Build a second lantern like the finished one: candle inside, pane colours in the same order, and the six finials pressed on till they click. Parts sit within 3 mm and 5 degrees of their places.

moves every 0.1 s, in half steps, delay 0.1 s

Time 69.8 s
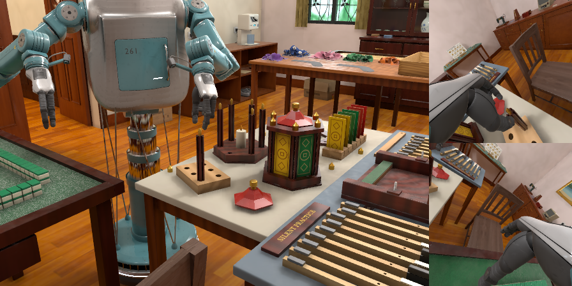C520 R387577523500600500538500407096t515488623i521606624m504606625e324554587 L492582525481598490452500588029t515484624i515423625m506456574e510556619

L501518502500498500500t500495500i500505500
L501536502
L500546500t500495500i500506500
L500544500t500496500i500506500
L500536500t500496500i500506500
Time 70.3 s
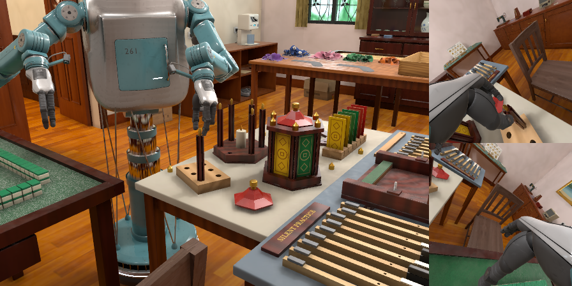C520 R387577523500600500538500407096t515488623i521606624m504606625e324554587 L492589525481598490451499587022t515479624i515428626m506456574e509560621

L500522500t500496500i500506500
Lt500496500i500506500
L498504501t500496500i500506500
Lt500496500i500506500
L500500500t500495500i501506500
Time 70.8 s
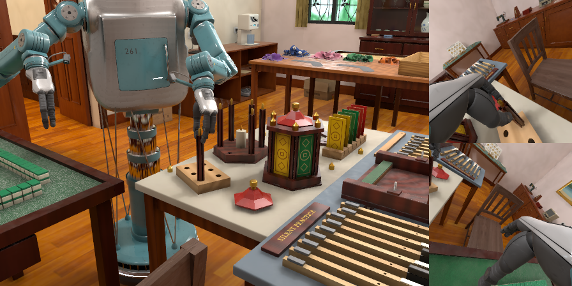C520 R387577523500600500538500407096t515488623i521606624m504606625e324554587 L492593526482598490451500587012t515474624i515437626m506456574e509561621

Lt500498500i500502500
Lt500496499i501505498m500500499
Lt501492498i502509497m500500497
L500496500
L500490500t501491498i501509498m500500497
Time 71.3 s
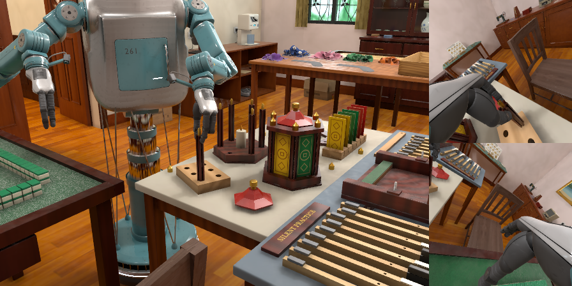C520 R387577523500600500538500407096t515488623i521606624m504606625e324554587 L492593526482598490451499587010t515473625i516440626m506456573e509561621

L501474502m500500497
L502456506m500500497
L505440513m500500497
L510426524
L519424541m500500497
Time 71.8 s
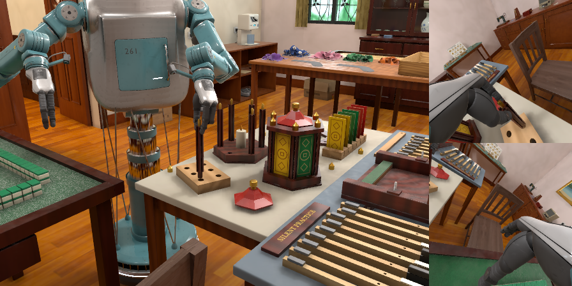C520 R387577523500600500538500407096t515488623i521606624m504606625e324554587 L493583527482598490451500587010t515473625i515440626m507456568e512558621

L525430557502502499500
L532442574502504499500
L537458587m500500497
L542476597501504502500e558516563
L543494600e559520574
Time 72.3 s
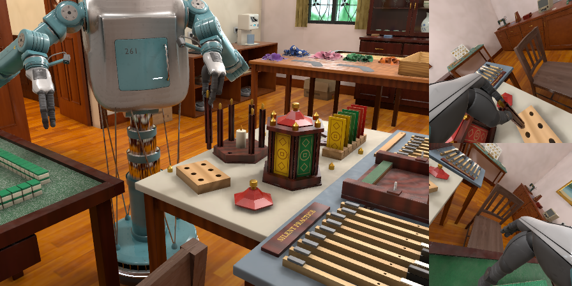C520 R387577523500600500538500407096t515488623i521606624m504606625e324554587 L500568545482598490453500588010t515473625i515440626m507456565e524560631

L543510600502504499500m500499498
L542526597502504499500
L538538591
L534550584502502501500
L528554569
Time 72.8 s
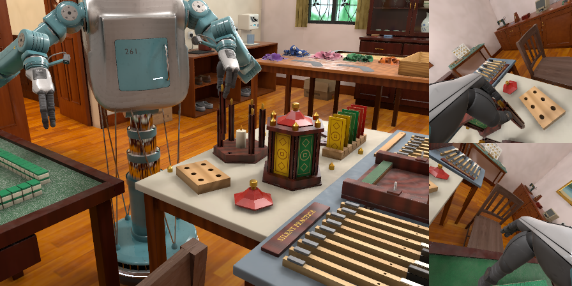C520 R387577523500600500538500407096t515488623i521606624m504606625e324555587 L511573570481598490455500589010t515472625i515440626m507455562e535566655

L521554550502502499500
L514544531
L508530516500502500500
L504516507
hold
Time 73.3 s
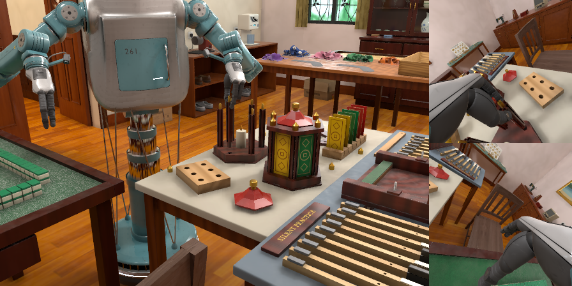C520 R387577523500600500538500407096t515488623i521606624m504606625e324555587 L515584580481598491457500590010t515472625i515440626m507455562e536568669

L500502500
hold
hold
L500500500
hold
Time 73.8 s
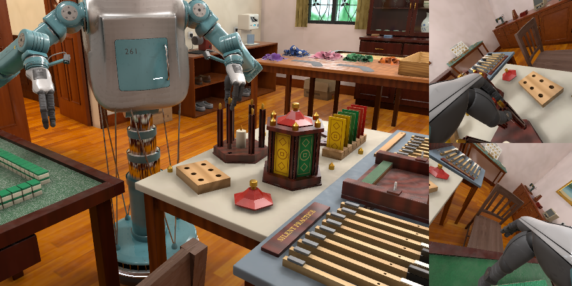C520 R387577523500600500538500407096t515488623i521606624m504606625e324555587 L515584580481598491457500590010t515472625i515440626m507455562e536569669

hold
L500506500500498500500
L500512500500496500500
L500518500500496500500
L500524500500496500500
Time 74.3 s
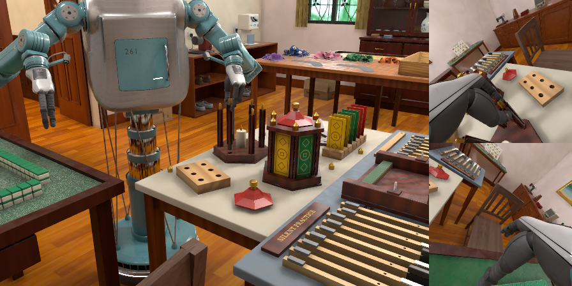C520 R387577523500600500538500407096t515488623i521606624m504606625e324555587 L515586580481598491455500589010t515472625i515440626m507455562e536569670

L500528500
L500530500
L500524500
L500518500
L500508500
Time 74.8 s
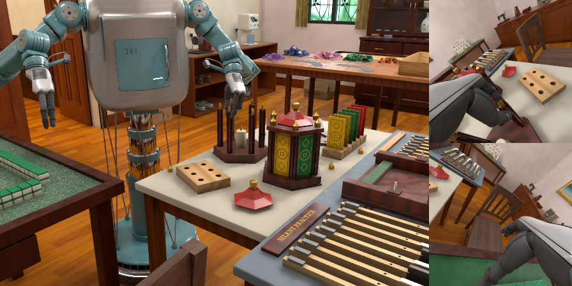C520 R387577523500600500538500407096t515488623i521606624m504606625e324555587 L515593580481598491454499589010t515473625i515440626m507455562e534571672

hold
L500500500
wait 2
L500498500t501496499i501504499
Lt500501500i500501500
L500498500i500499500
L500498500t500501500i500498500
Lt500502500i500497500
Lt500503500i499497500
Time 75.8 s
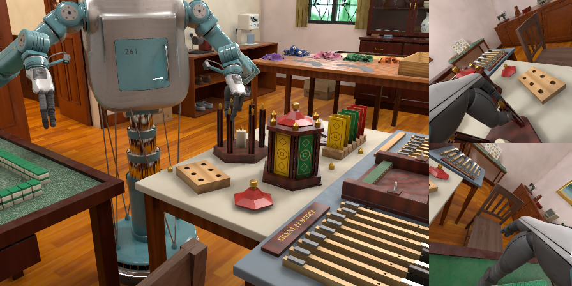C520 R387577523500600500538500407096t515488623i521606624m504606625e324555587 L515593580481598491454500589013t515475625i516438626m507455562e534571672

Lt500508500i499490500m500501504
Lt500506500
Lt500502500i500493499m500501508
hold
Lm499500506
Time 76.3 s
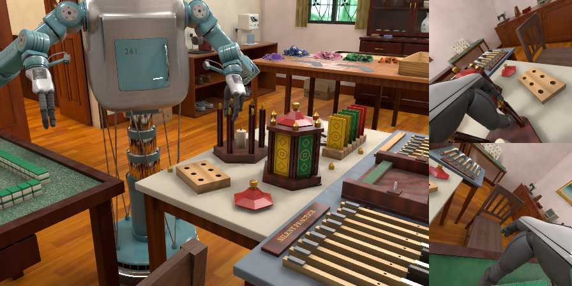C520 R387577523500600500538500407096t515488623i521606624m504606625e324555587 L515593580481598491454500589023t515480625i515428625m507456569e534571672

L500490500m499500505
L500474500m500500502
L500454500m500500502
L500440500
L500438500
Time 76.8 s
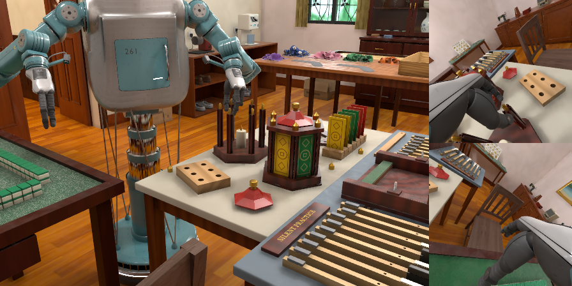C520 R387577523500600500538500407096t515488623i521606624m504606625e324555587 L515585580481598491454500589022t515479625i515427625m506457574e536569669

L500450500
L500468500
hold
hold
hold
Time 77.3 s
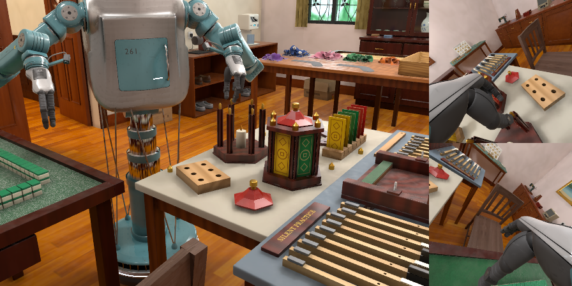C520 R387577523500600500538500407096t515488623i521606624m504606625e324555587 L515577580481598491454500589022t515479625i515427625m506457574e537567665

B499503500
B497511500
B494523499
B491536498
B489546497
L502500501 B487554497
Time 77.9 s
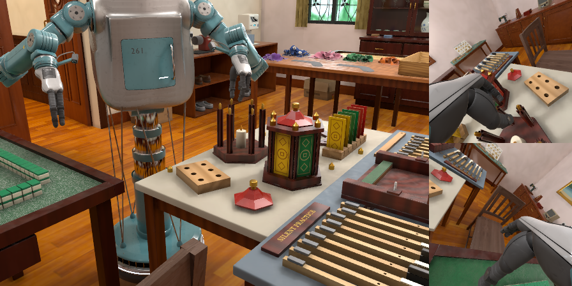C520 R398577532500600500537500407096t515488623i521606624m504606625e335555597 L527577588481598491454499589022t515479625i515427625m506457574e549567673

B486559497
B485562497
B485561496
B485558496
B486553497
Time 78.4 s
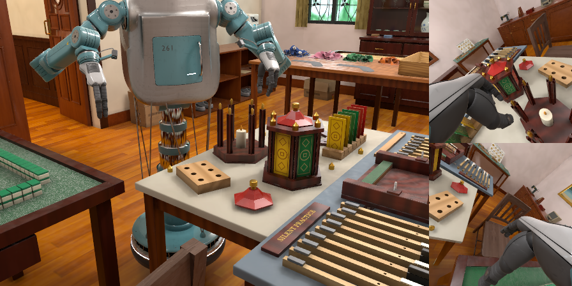C520 R422577550500600500536500407096t515488623i521606624m504606625e362555617 L551577605481598491456500590022t515479625i515427625m506457574e577567691

B489546498
B491536498
B494525499
L496500499500500500500 B497512499
hold
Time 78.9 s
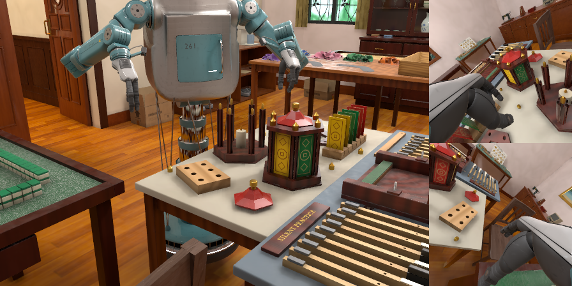C520 R438577563500600500536500407096t515488623i521606624m504606625e376555628 L568577617481598491456500590022t515479625i515427625m506457574e591567701

L497500497
hold
hold
hold
hold
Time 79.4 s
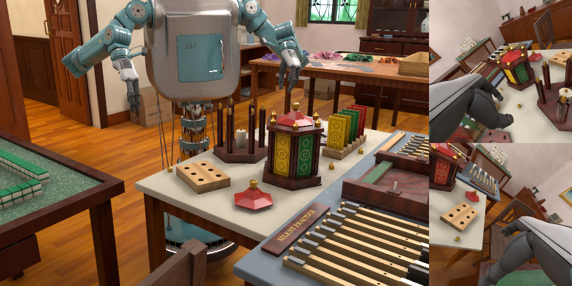C520 R437577562500600500535500406096t515488623i521606624m504606625e376555628 L567577616481598491456500590022t515479625i515427625m506457574e591567701

hold
R500506500 L500506500
R500520500e499516498 L500520500e498522499
R500538500e497534497 L500538500e497544495
R501552498e497544495 L499550498e497558495
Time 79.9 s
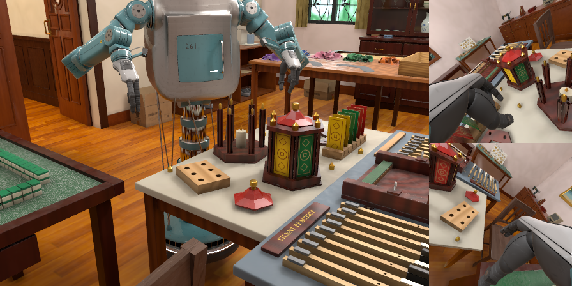C520 R437580563500600500535500406096t515488623i521606624m504606625e376558628 L567580616481598491456499590022t515479625i515427625m506457574e591572701

R501556498e495546497 L501556498e496556499
R500552500e496544499 L500554500500500500500e498554499
R498546501500500500500e495542497 L501548502e499552496
R500542500e495540495 L500542500e500550494
R500536500e494536493 L500534500e501548489
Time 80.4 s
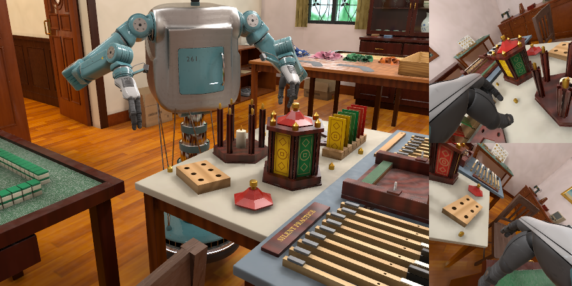C520 R437594562500600500535500407096t515488623i521606624m504606625e374570628 L567594616481598491456499590022t515479625i515427625m506457574e590586700

R501520502e494524491 L500518500e503538487
R501504502
L500498500
hold
hold
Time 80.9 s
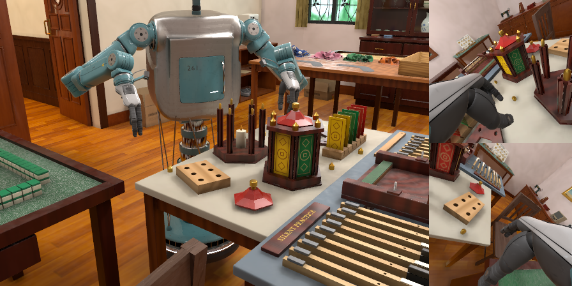C520 R438597563500600500535500407096t515488623i521606624m504606625e373572626 L567597616481598491456499590022t515479625i515427625m506457574e590591698

hold
hold
Lt500503500i500495501m500500504
Lt500513502i501484502m499499520
Lt500525500i504475500m498471544
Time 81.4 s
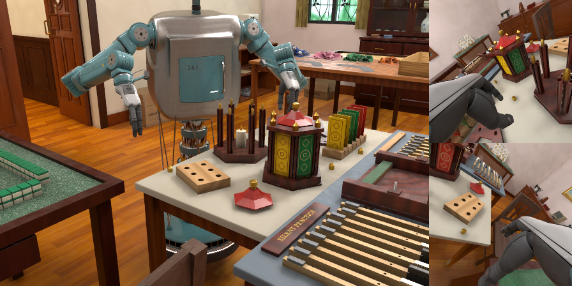C520 R438597563500600500535500407096t515488623i521606624m504606625e373572626 L567597616481598491456499590028t515483625i515422627m506457580e590591698

Lt500529498i504476499m498445546
Li504481497m499446531
Lt500512497i503490498m500461509
Lm500481500
Lm500491499
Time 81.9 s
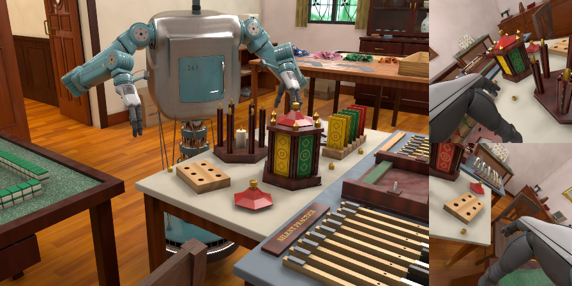C520 R438597563500600500535500407096t515488623i521606624m504606625e373572626 L567597616481598491456499590096t515512623i521394624m504398626e590591698

hold
hold
L503498497500504500500t500490502i500503501m500504500
L511496493499508498500t500484502i500509501m500510500
L521490486501516496500t500483501i500511501m500512500
L529486478501524496500t500487500i500512500m500512500
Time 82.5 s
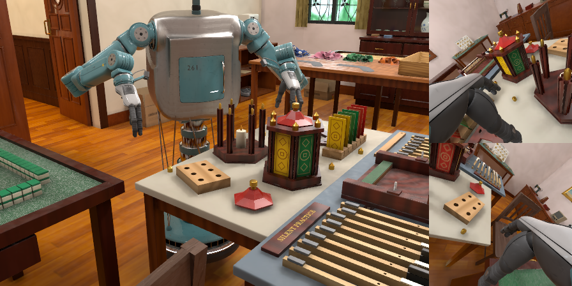C520 R438597563500600500535500407096t515488623i521606624m504606625e373572626 L569597615481598492460500592086t515502625i521401626m504400625e592589698

L538484471503530495500t500489500i500511500m500512500
L543482468502534493500t500487500i500511500m500512500
L547478467500536494500t500484500i500512500m500512500
L547478467500538494500t500487500i500511500m500512500
L547478467500538494500t500490500i500512500m500512500
